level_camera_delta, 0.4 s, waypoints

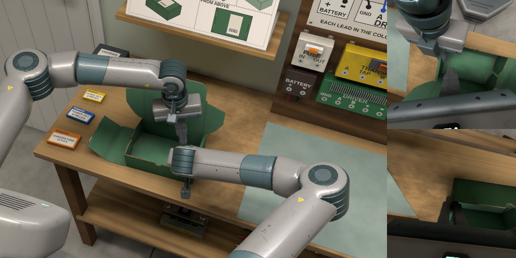R 65 1080 744, 16 82 56, -96 0 28, 9. L 17 993 768, 14 99 2, -99 14 -9, 0. Base. Camera 1869, 4 78 63, 100 -5 0

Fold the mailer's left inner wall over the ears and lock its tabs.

R500501500500500500491 L394491527512533488501 B500500500
